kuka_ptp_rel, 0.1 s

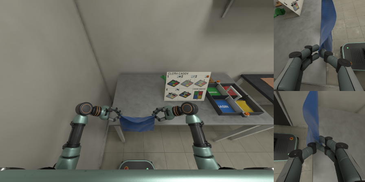R joints -3 13 115 55 -91 8, 430 -129 991, 19 67 -72, 97 1 26, 0, tips 0 -4 145, 12 4 148, -12 2 146. L joints -4 13 116 55 -91 8, 430 129 992, 19 -67 -71, -97 0 -26, 0, tips 0 9 147, 12 -8 148, -12 -7 147. Torso joints 836. Base. Head 0 49. Camera 131 0 1595, 66 0 -75, 0 -100 0

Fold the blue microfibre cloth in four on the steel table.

R: PTP_REL {A1 1.86, A2 -0.69, A3 -2.61, A4 -0.57, A5 0.68, A6 -1.67}
R: GRIP(0.4)
L: PTP_REL {A1 2.18, A2 -0.79, A3 -2.90, A4 -0.53, A5 0.36, A6 -1.51}
